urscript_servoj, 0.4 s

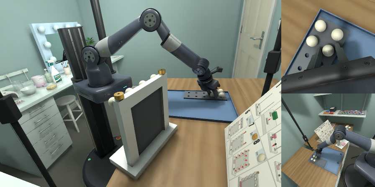R joints -33 73 58 37 30 -66, 584 414 32, 18 46 -87, 93 -36 0, 38. Torso joints 580. Base. Camera 843 -413 454, -66 62 -43, 72 68 -12
servoj([-0.5682, 1.2760, 1.0082, 0.6474, 0.5162, -1.1509])
rq_move(166)
set_torso([0.580])
set_base([0.000, 0.000, 0.0000])

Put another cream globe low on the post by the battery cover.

servoj([-0.5659, 1.2776, 1.0123, 0.6761, 0.5076, -1.1796])
rq_move(254)
set_base([0.000, 0.000, -0.0001])
